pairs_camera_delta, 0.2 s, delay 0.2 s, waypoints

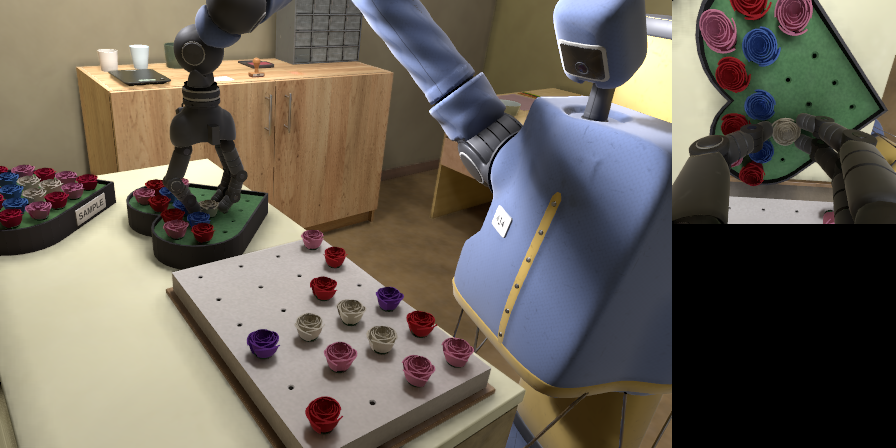R -232 -40 957, -6 89 45, 80 -23 56, 28, tips 0 -25 176, 15 25 178, -15 25 178. Base. Camera 1256, 8 -89 -44

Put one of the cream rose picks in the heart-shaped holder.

position x=+0 y=+3 z=+1 rotation rx=+0.0 ry=-0.4 rz=+0.0 grip=-14 thumb thumb_x=+0 thumb_y=+6 thumb_z=-2 index index_x=+0 index_y=-6 index_z=-1 middle middle_x=+0 middle_y=-6 middle_z=-1 | base forward=+0 left=+0 turn_left=+0.0
